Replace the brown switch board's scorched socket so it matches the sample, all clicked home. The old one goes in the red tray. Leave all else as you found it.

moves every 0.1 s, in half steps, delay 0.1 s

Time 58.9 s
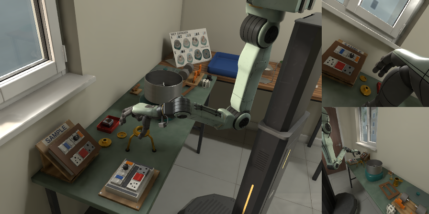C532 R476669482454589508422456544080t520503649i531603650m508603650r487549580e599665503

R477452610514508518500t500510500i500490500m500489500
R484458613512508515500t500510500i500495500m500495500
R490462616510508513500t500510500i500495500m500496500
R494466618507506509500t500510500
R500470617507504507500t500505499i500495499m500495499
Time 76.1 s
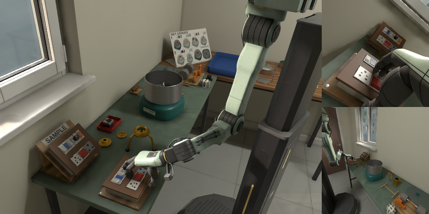C532 R490704437482598506409481537080t519506649i530605650m507606648r487549579e587663489

hold
Rm502500505
R498546502t500499500i502502501m502501505
R498530502t500496500i502506501m502506505
R498510502t500492500i501510500m502511505
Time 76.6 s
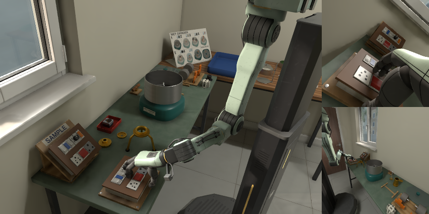C532 R490704437482598507409481537081t519506649i531606650m508606648r487549579e586663489

R498486500t500490500i499510499m502516503
R498462500495498489500t500489500i499509499m502522501
R508428497498498500500i499505500m500510498
R527412491504500514500m498500498
R546422482512500531500m498496498
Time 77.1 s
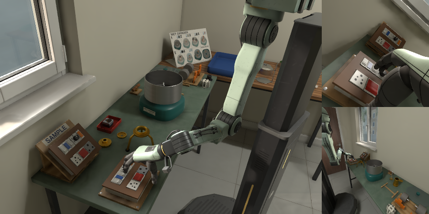C532 R491695437487599505408486536112t519492649i531620650m510626652r487549579e585663488

R559438475517500542500m499497499
R557452475517500542500
R548462480515500536500m500499500
R531478488509500523500
R511492495503500510500
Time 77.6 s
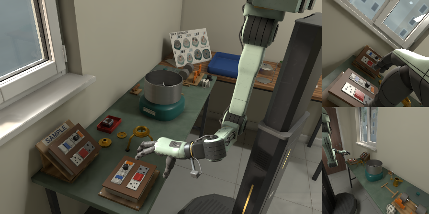C532 R503677432454587518419451532110t519491649i531620650m508621650r487549579e593664490

hold
R500500500
hold
hold
hold
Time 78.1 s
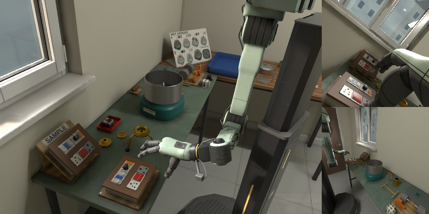C532 R504676431451585519421447531110t519491649i531620650m508621650r487549579e594664491

hold
hold
hold
hold
hold
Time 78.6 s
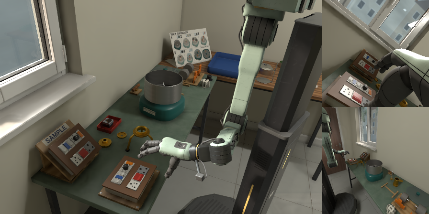C532 R504676431451585519421447531110t519491649i531620650m508621650r487549579e594664491

hold
hold
hold
hold
hold
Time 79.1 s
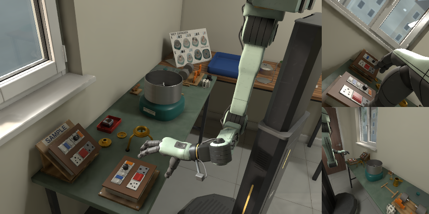C532 R505676431451585519421447531110t519491649i531620650m508621650r487549579e594664491

done
